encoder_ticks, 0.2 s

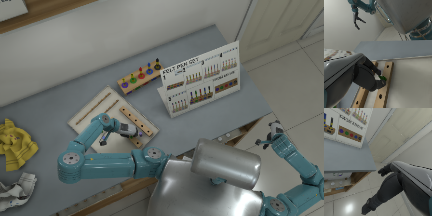R joints 67 43 -39 140 49 -114 64, 463 -193 137, 0 1 -100, 100 0 0, 96, tips 15 -12 123, 21 106 124, 4 106 125. L joints 72 130 -92 128 140 -49 -97, 230 419 40, 2 -5 -100, -46 89 -5, 8, tips 15 -31 124, 15 -63 126, 6 -43 74. Torso joints 178. Base. Camera -74 121 1384, 35 15 -93, 40 -92 0
2816,2539,1609,3639,2604,752,2773,96,15,-12,123,21,106,124,4,106,125,2866,3530,997,3508,3645,1491,940,8,15,-31,124,15,-63,126,6,-43,74,178,0,0,2048

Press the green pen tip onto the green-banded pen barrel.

2816,2539,1608,3639,2604,752,2773,96,15,-12,123,21,106,124,4,106,125,2867,3527,991,3507,3642,1497,938,8,15,-31,124,15,-63,126,6,-44,74,178,0,0,2048
